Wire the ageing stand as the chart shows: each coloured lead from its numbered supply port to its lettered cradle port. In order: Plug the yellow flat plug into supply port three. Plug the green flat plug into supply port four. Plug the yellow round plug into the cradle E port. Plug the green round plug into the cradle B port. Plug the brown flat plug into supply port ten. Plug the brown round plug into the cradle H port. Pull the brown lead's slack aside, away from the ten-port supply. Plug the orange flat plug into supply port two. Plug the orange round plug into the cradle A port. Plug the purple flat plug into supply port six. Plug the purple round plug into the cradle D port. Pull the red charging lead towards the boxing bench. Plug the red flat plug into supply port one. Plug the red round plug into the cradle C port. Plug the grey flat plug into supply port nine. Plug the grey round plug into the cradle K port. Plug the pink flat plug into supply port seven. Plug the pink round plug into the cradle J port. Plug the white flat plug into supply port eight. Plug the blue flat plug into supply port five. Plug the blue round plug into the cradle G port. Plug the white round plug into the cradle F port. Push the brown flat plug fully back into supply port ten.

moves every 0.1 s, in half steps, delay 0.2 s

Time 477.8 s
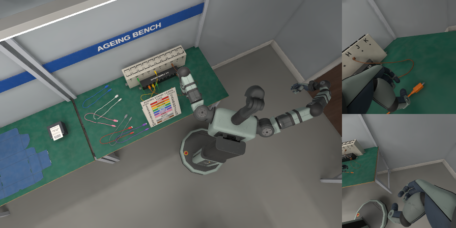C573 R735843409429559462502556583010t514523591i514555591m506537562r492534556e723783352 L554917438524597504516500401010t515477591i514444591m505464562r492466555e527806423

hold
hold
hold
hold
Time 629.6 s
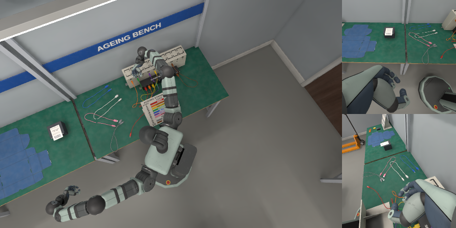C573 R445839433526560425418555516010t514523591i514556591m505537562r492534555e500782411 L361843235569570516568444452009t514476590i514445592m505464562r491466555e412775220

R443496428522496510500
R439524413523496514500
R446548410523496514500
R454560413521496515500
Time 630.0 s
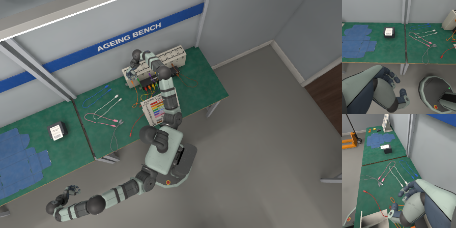C573 R435837422523570433414548520010t514523591i514556591m505537562r492534555e495772404 L361843235569570516568444452009t514476590i514445592m505464562r491466555e412775220

R459566418521496515500
R464570420520496516500
R466574419520496516500
R468576420517494514500
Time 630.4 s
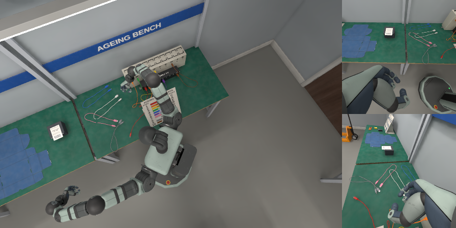C573 R424851404517583446409535524010t514523591i514556591m505537562r492534555e480762388 L361843234569570516568444452009t514476590i514445592m505464562r491466555e412775220

R473578420517494514500
R475580421517496514500
R478580422514494513500
R485582424513494514500
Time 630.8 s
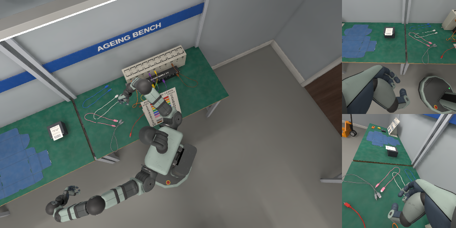C573 R417869386510591459405521523010t514523591i514556591m505537562r492534555e467763378 L361843234569570517568444452009t514476590i514445592m505464562r491466555e412775220

R491586428513494514500
R496588430512494512500
R501590430511496511500
R510592433508496509500
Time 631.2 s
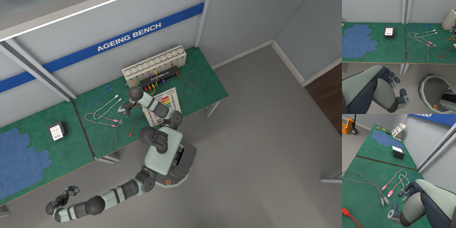C573 R413888369503595468403510520010t514523591i514556591m505537562r492534555e454774372 L361843234569570517568444452009t514476590i514445592m505464562r491466555e412775220

R521590437508498509500
R531584445505498507500
R538576456502498506500
R538560471e482568488
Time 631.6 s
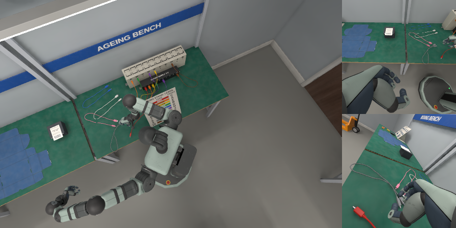C573 R417911353498597475401502517010t514523591i514556591m505537562r492534555e441796366 L361843234569570517568444452009t514476590i514445592m505464562r491466555e413775220

R532540482503500501500e490546491
R520520491e496524495
hold
hold
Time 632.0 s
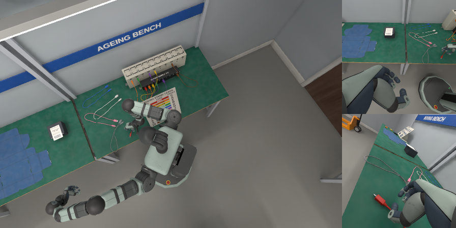C573 R423921348496597476401500517010t514523591i514556591m505537562r492534555e439807364 L361843234569570516568444452009t514476590i514445592m505464562r491466555e412775220

hold
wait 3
R503498503
hold
hold
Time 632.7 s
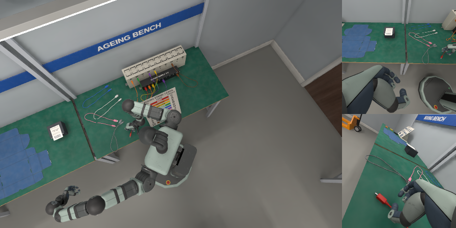C573 R423921348496597476401500517010t514523591i514556591m505537562r492534555e439807364 L361843234569570517568444452009t514476590i514445592m505464562r491466555e413775220

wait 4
R499512498t500501500i500499500
R496524495499502503500t500504499i500496499m500500499r500500499
R497534493t500501500i500499500m499500500r500500501
R498538494t500504499i500497499m500500499r500500499
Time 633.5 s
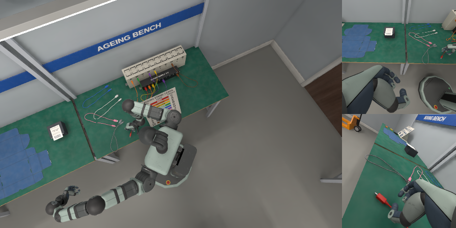C573 R423922348496597476401500517010t514523590i514556591m505537562r492534555e439808364 L361843234569570517568444452009t514476590i514445592m505464562r491466555e413775220

R498532496t500499500i500501500m500500501r500500501
R502522499
R504510500i500501501
R503502501
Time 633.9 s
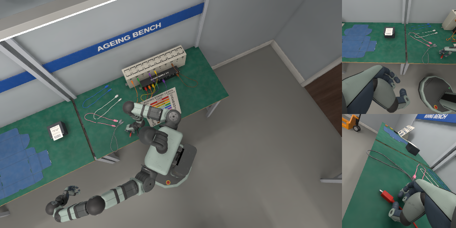C573 R422929347495597476402499518006t514526590i515553591m505537561r492534555e438816364 L361843234569570517568444452009t514476590i514445592m505464562r491466555e413775220

Rt500500501i500499500
Rt500504501i500496500
hold
Ri500495500
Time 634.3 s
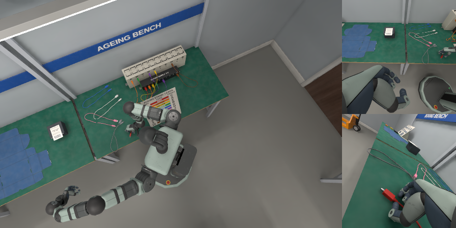C573 R422931347495597476402499518007t515525590i515554591m505537562r492534556e438817364 L361843234569570517568444452009t514476590i514445592m505464562r491466555e413775220

Ri501495500
Ri501495500
Rt500497500i501495500
Rt500497500i500495500
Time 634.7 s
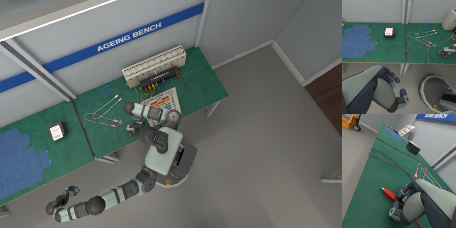C573 R422931347495597476402500518002t515528590i515548592m505537562r492534556e438817364 L361843234569570517568444452009t514476590i514445592m505464562r491466555e412775220

Rt500501499i500499499r500500499
Rt501507498i501497497m500500498r500500498
Rt501511496i502494495m500500497r500500497
Ri501493496
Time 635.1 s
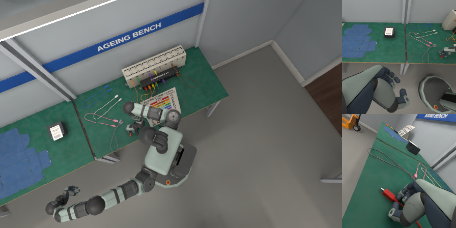C573 R422931347495597476402500517001t515526590i516544591m505537562r492534555e438817364 L361843234569570517568444452009t514476590i514445592m505464562r491466555e412775220

Rt500505498i499495498m500500497r500500498
Rt500502500i496498500m500500497r500500498
Rt501503500r500500498
Ri500497499m500500497r500500498
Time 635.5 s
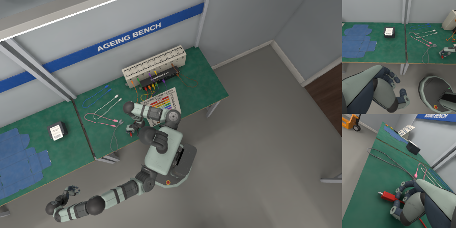C573 R422931347495597476402499518000t514530589i518543591m505537559r492534552e438817364 L361843234569570517568444452009t514476590i514445592m505464562r491466555e413775220

Rt501505499i501495498r500500498
R500498504t501506498i501494497m500500498r500500498
R489486515500502500500t501508497i501493496m500500498r500501498
R473472529500506500500t501507497m500500498r500501498
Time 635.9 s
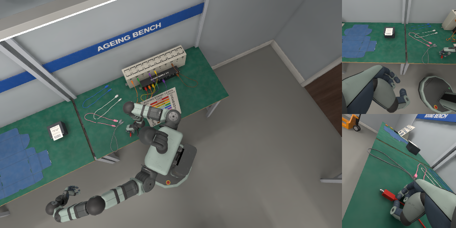C573 R422931347495597476402499517000t514530590i516543592m505537555r492534550e438817364 L361843234569570517568444452009t514476590i514445592m505464562r491466555e412775220

R460456543500508500500t501504499i501496498m500501498
R451442558500512500500r500501499
R451430569500520500500
R453422574500528500500t501505498i500495497
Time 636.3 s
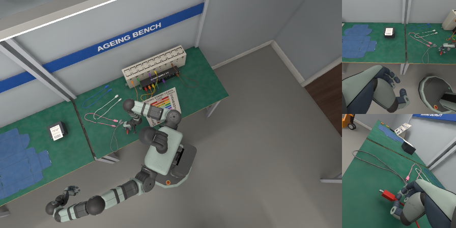C573 R413922356494597476403500524000t514530590i516543592m505538553r492535548e440806368 L361843234569570517568444452009t514476590i514445592m505464562r491466555e413775220

R459420578500538500500
R469420581500546500500
R478420581502554499500
R486422580502560499500e520440481
